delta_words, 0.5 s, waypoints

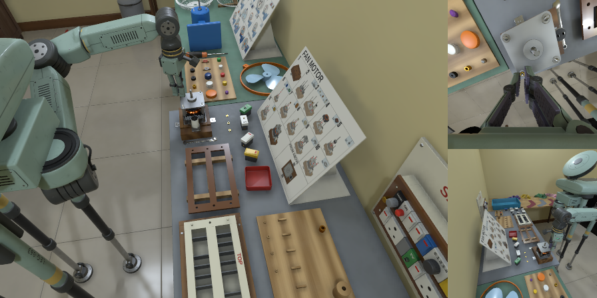R -180 638 841, 0 100 0, -26 0 -97, 7. Base. Camera 770, -3 75 66, 100 4 0

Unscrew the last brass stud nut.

R right 2 near 6 ccw 63 close 2 B500500500
